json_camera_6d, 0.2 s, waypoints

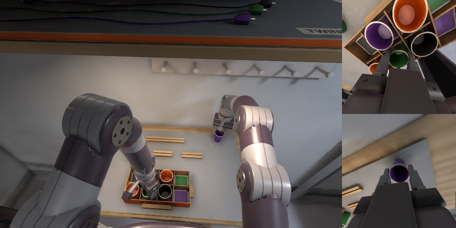R 264 100 894, 1 68 73, 96 21 -20, 48. L -90 311 672, -1 72 70, 67 52 -53, 47. Base. Camera 766, 0 -72 -70
{"right": {"position": [0.264, 0.100, 0.894], "rotation": [0.290, -0.703, 0.650, 0.957, 0.206, -0.204], "gripper": 0.048}, "left": {"position": [-0.090, 0.311, 0.672], "rotation": [0.746, -0.459, 0.482, 0.665, 0.523, -0.532], "gripper": 0.047}, "base": [0.000, 0.000, 0.000]}

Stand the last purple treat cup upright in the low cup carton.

{"right": {"position": [0.262, 0.089, 0.880], "rotation": [0.290, -0.704, 0.649, 0.957, 0.206, -0.204], "gripper": 0.047}, "left": {"position": [-0.090, 0.311, 0.673], "rotation": [0.746, -0.459, 0.481, 0.665, 0.523, -0.533], "gripper": 0.062}, "base": [0.000, 0.000, 0.000]}
